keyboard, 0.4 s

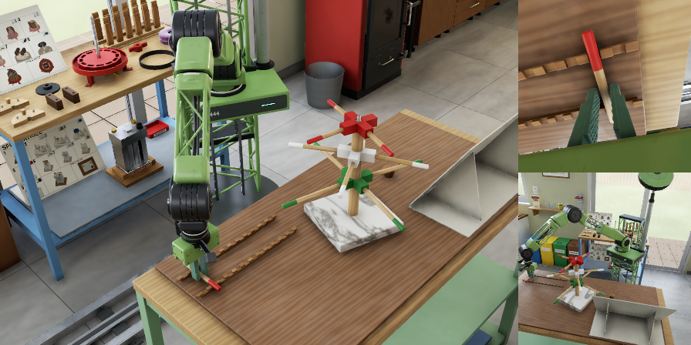R -189 1133 1144, 0 100 1, -71 1 -70, 18. Base. Camera 1972, -2 58 81, 100 4 0

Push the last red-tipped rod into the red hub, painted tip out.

> f2 x18
